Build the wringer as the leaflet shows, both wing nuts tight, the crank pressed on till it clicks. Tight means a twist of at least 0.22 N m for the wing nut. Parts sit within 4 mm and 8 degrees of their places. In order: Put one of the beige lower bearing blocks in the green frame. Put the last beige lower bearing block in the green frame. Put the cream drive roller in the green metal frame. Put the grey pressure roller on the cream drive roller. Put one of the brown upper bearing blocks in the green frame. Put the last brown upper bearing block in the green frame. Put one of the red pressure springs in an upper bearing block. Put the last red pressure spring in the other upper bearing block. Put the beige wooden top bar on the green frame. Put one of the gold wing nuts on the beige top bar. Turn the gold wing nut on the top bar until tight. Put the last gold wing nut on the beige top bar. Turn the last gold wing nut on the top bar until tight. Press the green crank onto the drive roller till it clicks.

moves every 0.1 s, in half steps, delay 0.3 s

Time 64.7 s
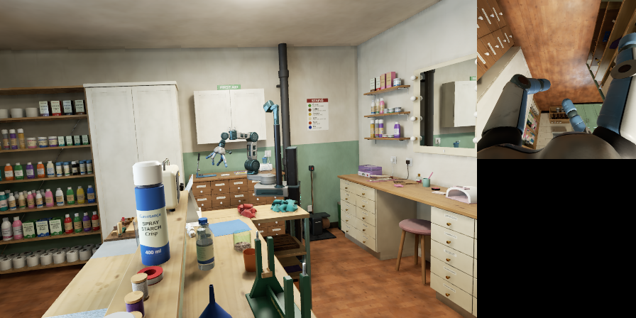C505 R440566856464593496444474422038t500471658i625500637m500528657r372500634e525513893

B538501533
B535501530
B531501527
R499500502 B527500523
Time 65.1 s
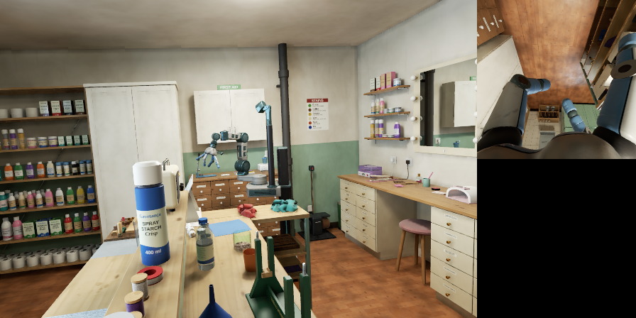C505 R422567844464593491453474415038t500471658i625500637m500528657r372500634e503513891

B524500519
B521500518
R500500500500502500500 B517500517
B513500513
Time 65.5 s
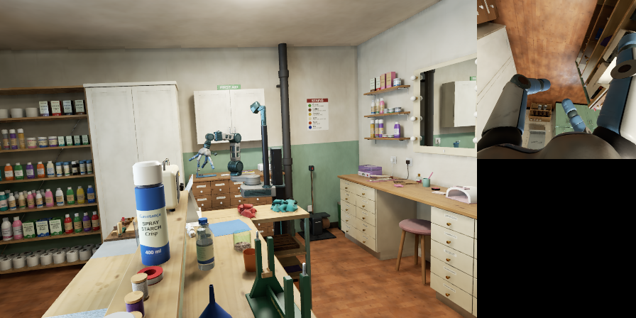C505 R411567834465593489461474412038t500471658i625500637m500528657r372500634e487513888

B509500509
B505500506
B502500504
B504500504
